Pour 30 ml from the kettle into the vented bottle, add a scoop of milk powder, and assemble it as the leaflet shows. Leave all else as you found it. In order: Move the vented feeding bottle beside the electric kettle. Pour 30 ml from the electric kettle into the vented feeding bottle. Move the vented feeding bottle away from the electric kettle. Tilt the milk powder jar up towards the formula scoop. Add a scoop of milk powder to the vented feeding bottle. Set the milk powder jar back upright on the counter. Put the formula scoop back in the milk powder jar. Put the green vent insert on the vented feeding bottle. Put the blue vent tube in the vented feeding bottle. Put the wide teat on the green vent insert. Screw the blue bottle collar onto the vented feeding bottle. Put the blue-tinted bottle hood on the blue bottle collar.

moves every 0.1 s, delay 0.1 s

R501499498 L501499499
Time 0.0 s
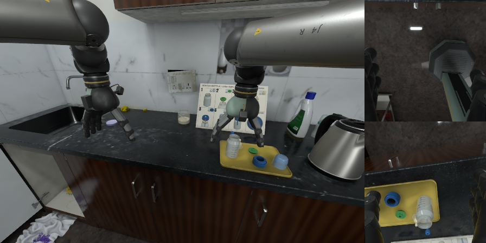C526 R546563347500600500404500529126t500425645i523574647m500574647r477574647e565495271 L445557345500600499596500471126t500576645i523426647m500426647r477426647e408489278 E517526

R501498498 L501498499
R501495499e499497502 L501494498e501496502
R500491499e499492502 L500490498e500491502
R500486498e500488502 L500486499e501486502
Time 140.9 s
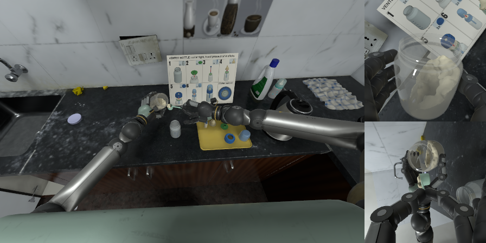C554 R504622358415529544527596488000t500492644i523587641m500506646r477578645e627576289 L467636381536518592560571463077t500551645i523456646m500456646r477457646e401627250 E498554

R506506477
R506506478
R505508480
R503509487
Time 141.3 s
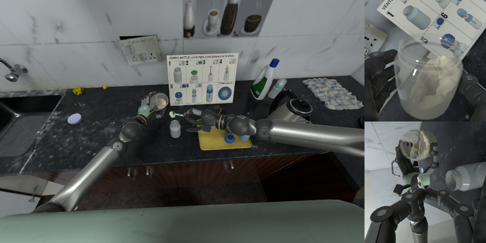C554 R507625348415530544528595488000t500492644i523587641m500506646r477578645e631575284 L467636381536518592560571463077t500551645i523456646m500456646r477457646e401627250 E498554

R501510494500500499500
R500509497
R500507498
R500503499
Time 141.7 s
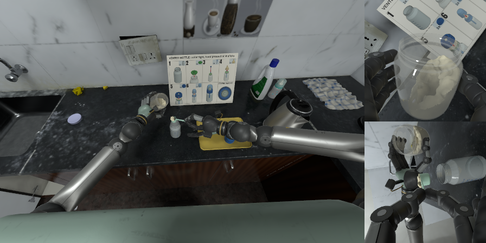C554 R508630345415531544528595488000t500492644i523587641m500506646r477578645e631577282 L467636381536518592560571463077t500551645i523456646m500456646r477457646e401627250 E498554

hold
hold
hold
hold
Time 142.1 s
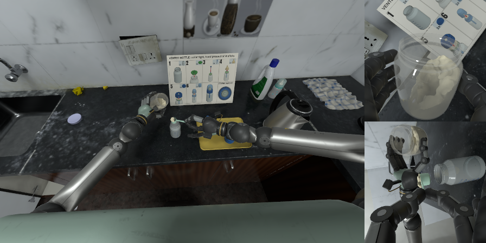C554 R508631345415531544528595488000t500492644i523587641m500506646r477578645e631577282 L467636381536518592560571463077t500551645i523456646m500456646r477457646e401627250 E498554

hold
R502500497499501500500
R504502496498502501500
R503502496491503504500
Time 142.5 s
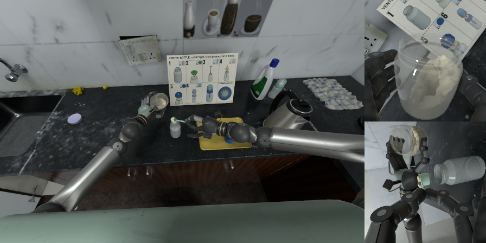C554 R509631345416531544528595487000t500492644i523587641m500506646r477578645e631577281 L467636381536518592560571463077t500551645i523456646m500456646r477457646e401627250 E498554

R502501497483504507500
R501501499478504509500
R500501499476504510500
R499501498476505510500
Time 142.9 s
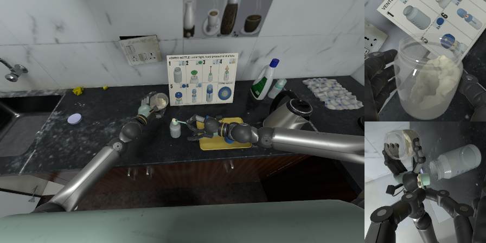C554 R510632344415533541516590460000t500492644i523587641m500506646r477578645e632577281 L467636381536518592560571463077t500551645i523456646m500456646r477457646e401627250 E498554

R499501499476505510500
R500502499476504510500
R500502499476504510500e498499504
R500501499476505510500
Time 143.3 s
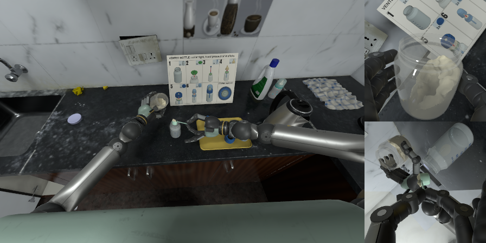C554 R510633344413533535501574433000t500492644i523587641m500506646r477578645e632578281 L467636381536518592560571463077t500551645i523456646m500456646r477457646e401627250 E498554

R500501499476505510500
R500502499476504510500
R501502499476504510500
R500502499476505510500
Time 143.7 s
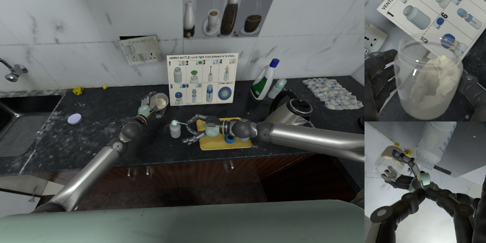C554 R510634344410531529486543411000t500492644i523587641m500506646r477578645e631578281 L467636381536518592560571463077t500551645i523456646m500456646r477457646e401627250 E498554

R500502499476505510500
R500502498477504510500
R500502498476505511500
R499502498476505510500
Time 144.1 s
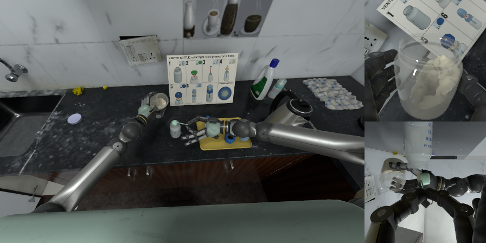C554 R510635343407527525475505403000t500492644i523587641m500506646r477578645e630581281 L467636381536518592560571463077t500551645i523456646m500456646r477457646e401627250 E498554

R500501498476504510500
R500501499476504510500e497505501
R500502499476505510500
R500502499476505510500
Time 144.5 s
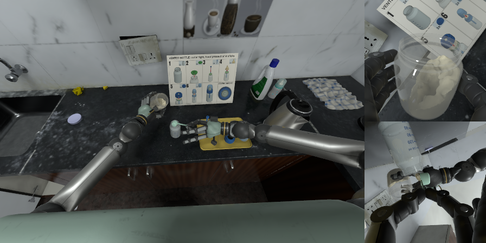C554 R510636343405521523471466411000t500492644i523587641m500506646r477578645e629584280 L467636381536518592560571463077t500551645i523456646m500456646r477457646e401627250 E498554

R500502498476505510500
R499500499477505511500
R500501499476505511500
R500501498476504510500
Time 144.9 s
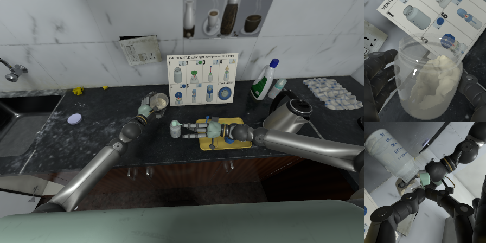C554 R510637343404514524473431432000t500492644i523587641m500506646r477578645e628588278 L467636381536518592560571463077t500551645i523456646m500456646r477457646e401627250 E498554

R500501499476504510500
R500501499476505510500
R500501499477505510500
R499500499480504509500e498506498
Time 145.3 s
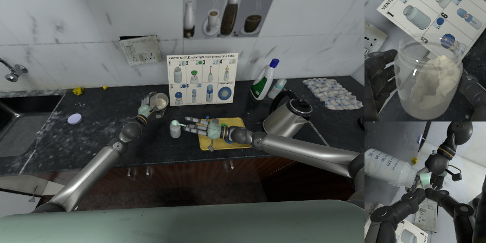C554 R510638343404508526482408464000t500492644i523587641m500506646r477578645e628592276 L467636381536518592560571463077t500551645i523456646m500456646r477457646e401627250 E498554

R499500499484503507500
R499499500491502504500
hold
hold
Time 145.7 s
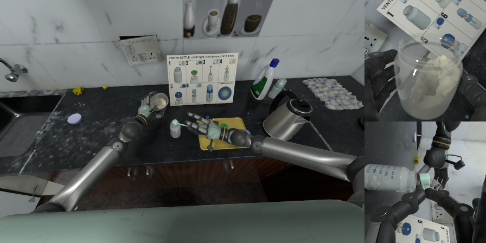C554 R510638343404505529491401488000t500492644i523587641m500506646r477578645e627594274 L467636381536518592560571463077t500551645i523456646m500456646r477457646e401627250 E498554

R500499498500500500500
R500498498
R500490500
R499482502499500499500
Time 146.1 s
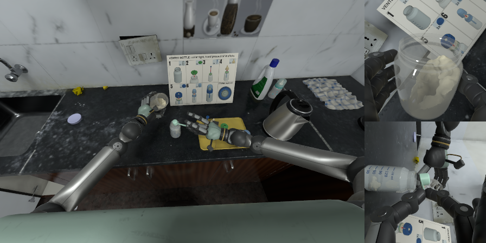C554 R510637343404505529492401489000t500492644i523587641m500506646r477578645e627594274 L467636381536518592560571463077t500551645i523456646m500456646r477457646e401627250 E498554

R496478509494502499500
R492477516489503498500
R490478521486503497500
R490479525484504497500
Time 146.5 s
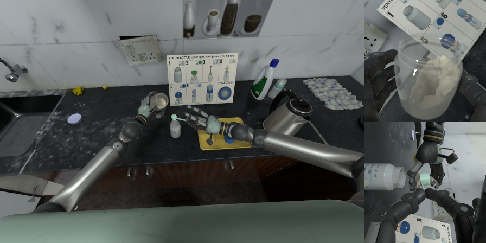C554 R508629347405509531490401498000t500492644i523587641m500506646r477578645e628591276 L467636381536518592560571463077t500551645i523456646m500456646r477457646e400627250 E498554

R489481524484505497500
R489481524484505496500
R489481525484504496500
R489482524484504496500
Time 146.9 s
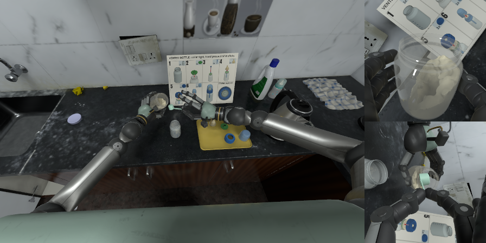C554 R504621359408522534486404524000t500492644i523587641m500506646r477578645e625588284 L467636381536518592560571463077t500551645i523456646m500456646r477457646e401627250 E498554

R488485521484506496500e485489525
R486490515485506496500
R484495510485506495500
R483499506486507494500
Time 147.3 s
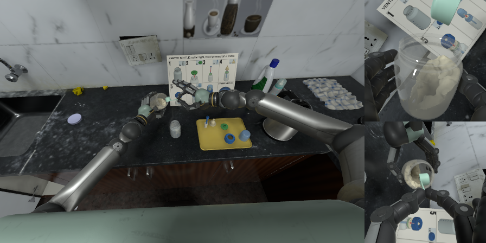C554 R498615369413536534484415550000t500492644i523587641m500506646r477578645e617583296 L467636381536518592560571463077t500551645i523456646m500456646r477457646e401627250 E498554

R485500504489506495500
R489500503491504496500
R495500501
R499499499499501499500
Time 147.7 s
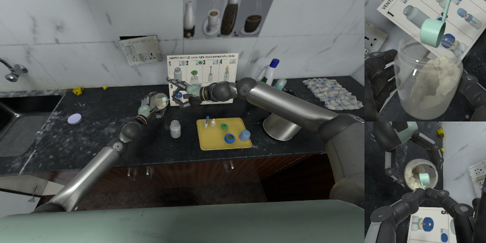C554 R493616371418547533483425564000t500492644i523587641m500506646r477578645e612582302 L467636381536518592560571463077t500551645i523456646m500456646r477457646e401627250 E498554

hold
hold
R496501501504496498500
R493503503507493495500
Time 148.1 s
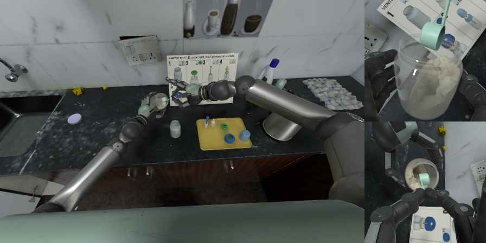C554 R492616371419548534483426565000t500492644i523587641m500506646r477578645e612582302 L467636381536518592560571463077t500551645i523456646m500456646r477457646e401627250 E498554

R491505504509491493500
R490506505511489492500
R489507505511488491500
R489506505511489491500
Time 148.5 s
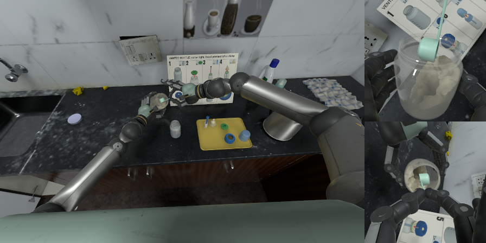C554 R488619373419552529467420551000t500492644i523587641m500506646r477578645e607580306 L467636381536518592560571463077t500551645i523456646m500456646r477457646e401627250 E498554

R489506504509489490500
R489507505507490489500
R488507505505492489500
R488507504503493488500
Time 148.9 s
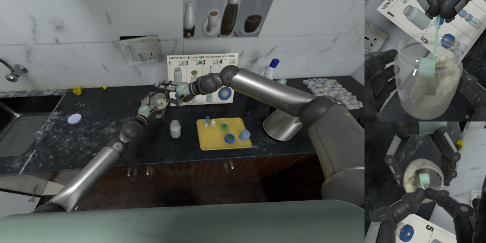C554 R483623376424561523446422531000t500492644i523587641m500506646r477578645e596574315 L467636381536518592560571463077t500551645i523456646m500456646r477457646e401627249 E498554

R491506503500495488500e473481516
R495504502497498490500t500514493i500501499m500478488
R498501500498500494500t500505498i500501500m500492497
Rt500499500m500501500
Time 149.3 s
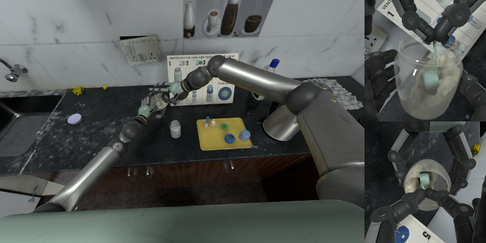C554 R480626377433572518434431528000t500492644i523587641m500506646r477578645e588569319 L467637381536517592560571463077t500551645i523456646m500456646r477457646e401627249 E498554

Ri500501499
hold
Rt500499499m500500499
Rt500497499m500502499
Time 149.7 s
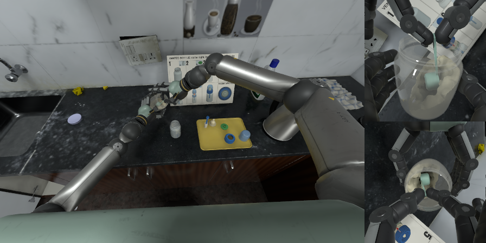C554 R480626377434573518432432529000t500490644i523587641m500508646r477578645e587568320 L467637381536518592560571463077t500551645i523456646m500456646r477457646e401627249 E498554

Rt500494500i500504498m500506500r500508496
Rt500493501i500510493m500507500r500514492
Rt500495501i500511492m500505501r500517489
Rt500498501r500515489
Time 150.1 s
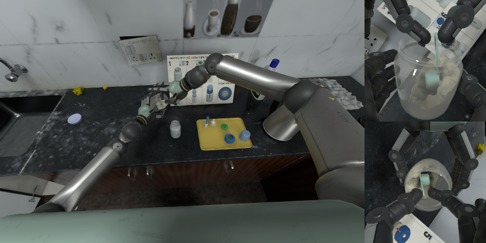C554 R480626377434573518432432529009t500486644i523591639m500513646r477584642e587568320 L467637381536518592560571463077t500551645i523456646m500456646r477457646e401627249 E498554

Ri500507494r500511492
Rr500507495
Ri500504497r500504497
Rr500502498
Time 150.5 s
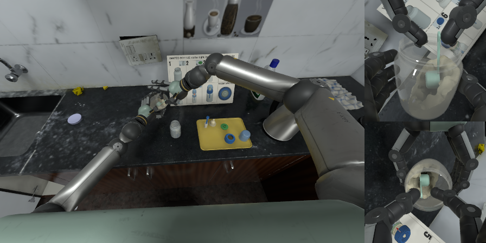C554 R480626377434573518432432529013t500484645i523600631m500515647r477600631e587568320 L467637381536518592560571463077t500551645i523456646m500456646r477457646e401627249 E498554

hold
hold
R502497498i500502498
R505494497
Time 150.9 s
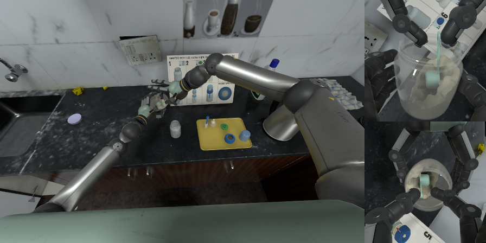C554 R480626377434573518433432529013t500484645i523601631m500515647r477602629e587568320 L467637381536518592560571463077t500551645i523456646m500456646r477457646e401627249 E498554

R510489495
R515484493
R520479491
R523476490
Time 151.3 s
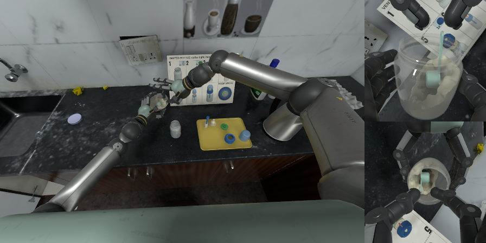C554 R484621376434573518433432529013t500484645i523601631m500515647r477602629e592566318 L467637381536517592560571463077t500551645i523456646m500456646r477457646e401627249 E498554

R520478491
R516483492
R509490495
hold
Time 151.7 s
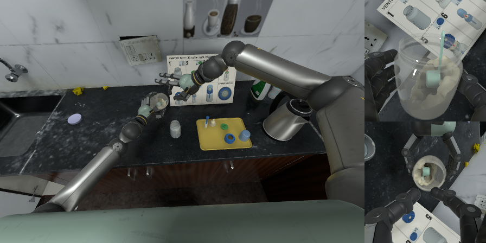C554 R492613372434573519433432529013t500484645i523601631m500515647r477602629e600563315 L467637381536518592560571463077t500551645i523456646m500456646r477457646e401627249 E498554

hold
hold
hold
hold
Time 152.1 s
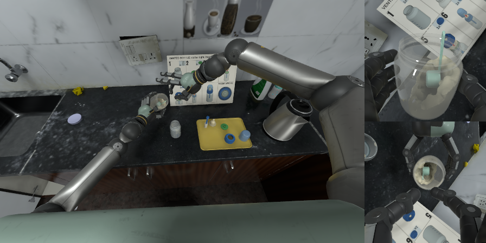C554 R493612372434573518433432529013t500484645i523601631m500515647r477602629e601562315 L467637381536518592560571463077t500551645i523456646m500456646r477457646e401627249 E498554

hold
hold
Rt500498501m500502501
Rt500485505m500515504
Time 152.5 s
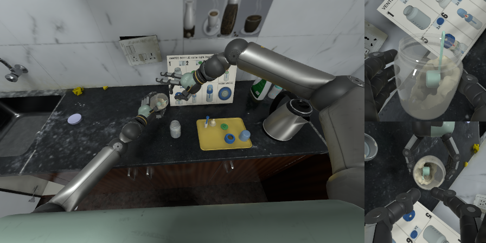C554 R493612372434573518433432529013t500484645i523601631m500515647r477602629e601562315 L467637381536518592560571463077t500551645i523456646m500456646r477457646e401627249 E498554

Rt500464506m500536505
Rt500448501m500550500
Rt500452496m500545496
hold
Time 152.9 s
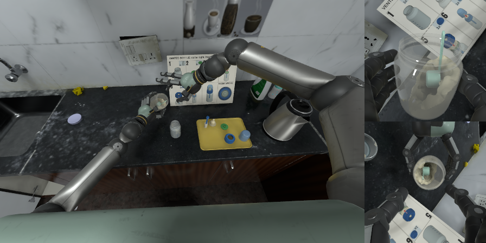C554 R493612372434573518433432529072t500456651i523601631m500546652r477602629e601562315 L467637381536518592560571463077t500551645i523456646m500456646r477457646e401627249 E498554

hold
hold
hold
hold
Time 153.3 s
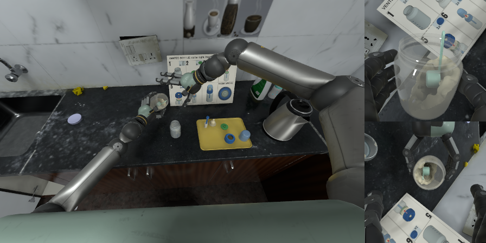C554 R493612372434573518433432529126t500426646i523601631m500573647r477602629e601562315 L467637381536518592560571463077t500551645i523456646m500456646r477457646e401627249 E498554

hold
R509503498502496497500t500500499i500502498m500500499 L501500498499500496500
R518506496504493493500t500504500m500496500 L503501498497500492500
R525508495505490491500t500507500m500493500 L505503497495500488500
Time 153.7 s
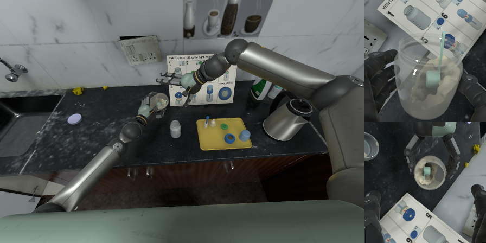C554 R494613372435574517431433526126t500425645i523601631m500574647r477602629e601562315 L467637381536517592562570463077t500551645i523456646m500456646r477457646e401627249 E498554

R529510494505488490500t500510500i500502498m500490500e506487498 L505503497493500485500e503503500
R530510495506488489500t500511499m500490499 L505503497493500484500e503502500
R530511494506487489500t500509499m500490499 L505503498493500484500
R529510494505487489500t500508500m500490500 L504503499494499484500
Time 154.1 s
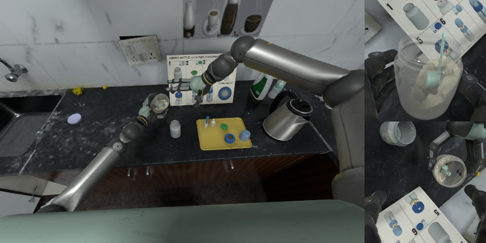C554 R507617370444582514418443508110t500435645i523600631m500563647r477602629e605557313 L469638380539518590575551457077t500551645i523456646m500456646r477457646e403628248 E498554

R530510494504487489500t500506500m500489500 L501502504494497484500
R530510494504486490500t500506500m500489500 L497504512494494486500
R530510495504486490500t500507499m500488497 L494504519495491487500
R530511495503486489500t500508500m500488493 L491504523496490487500
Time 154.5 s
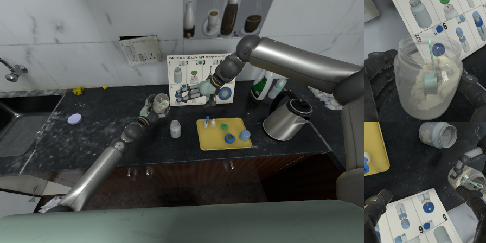C554 R520622368455589510411457486090t500443645i523600631m500550647r477602629e607553312 L470640382539517590586528458077t500551645i523456646m500456646r477457646e408630249 E498554

R530511495503485489500t500508500m500489489 L491505524496489487500
R530512494502485490500t500508499m500490487 L489505527497488487500
R530514494502486490500t500509496m500490491 L488506530497487489500
R529515494502485491500t500509493m500490495 L486507535499486492500e528500527
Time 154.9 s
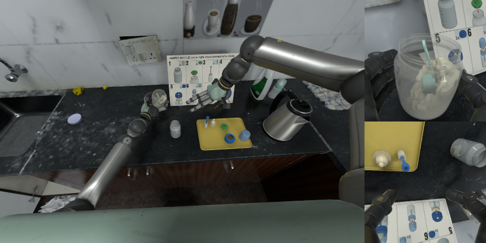C554 R534628365468595505411472465066t500451645i523600631m500535636r477602629e609551311 L465643394527515595596507472077t500551645i523456646m500456646r477456646e419633253 E498554

R529516494501485491500t500509489m500491498e499490500 L485508538500486495500
R530518495500485490500t500510487e496486502 L485509538501486498500e529492535
R529517495500485491500t500510490e497492502 L486510534501487501500
R529519494500485491500t500509494 L491514521501492502500
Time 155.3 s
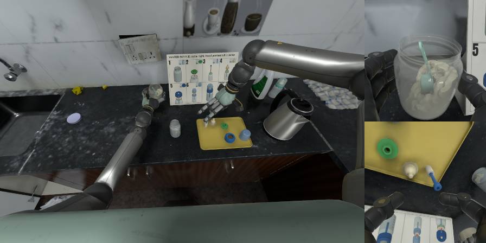C554 R549636363483598500420486442041t500465633i523600631m500524631r477602629e609546310 L458648412506514599600499494077t500551645i523456646m500456646r477456646e434631269 E498554

R528522493499485491500t500507498 L496518507500497501500
R525520494499487492500t500506500 L498515501
R519517495499490494500t500500501i500502498m500497499 L499511499500499500500
R510510497500494497500t500503501i500503497m500499500 L499507498
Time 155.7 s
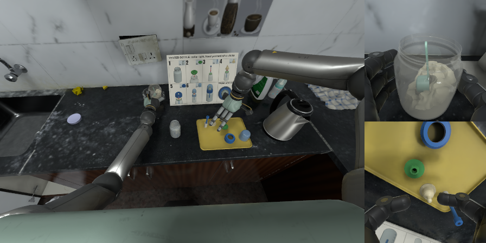C554 R560644361494600497431493428033t500472628i523600631m500523631r477602629e608547310 L456654416501514599600500499077t500551645i523456646m500456646r477456646e436630272 E498554

R503503499 L499502499
Rt500503500 L499499499
Rm500501500
hold
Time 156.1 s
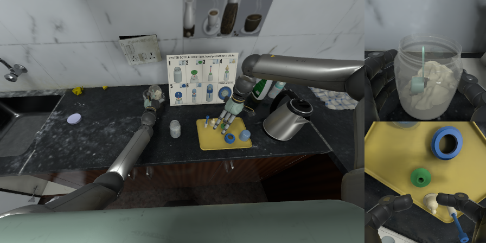C554 R563647361496600496435495424029t500475629i523600632m500522630r477602629e608548311 L456656416500514599600500500077t500551645i523456646m500456646r477456646e437629273 E498554

hold
hold
hold
R498499499
